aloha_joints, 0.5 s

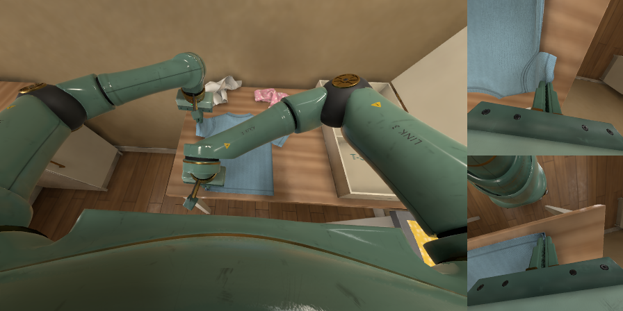R joints 84 -5 -110 105 -135 83 -87, 274 102 28, 0 12 -99, 1 99 12, 3. L joints 76 30 -82 90 102 -109 94, 517 156 61, 5 8 -100, -1 100 8, 3. Torso joints 316. Base. Head 3 64. Camera 137 4 531, 44 2 -90, 6 -100 0
[1.332, 0.520, -1.435, 1.565, 1.772, -1.894, 1.648, 0.02, 1.473, -0.094, -1.923, 1.832, -2.359, 1.441, -1.523, 0.03, 0.316, 0.000, 0.000, 0.000, 0.057, 1.109]

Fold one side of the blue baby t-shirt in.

[1.442, 0.353, -1.516, 1.532, 1.844, -2.017, 1.853, 0.03, 1.445, 0.053, -1.902, 1.979, -2.450, 1.347, -1.468, 0.02, 0.317, 0.000, 0.000, 0.000, 0.057, 1.109]
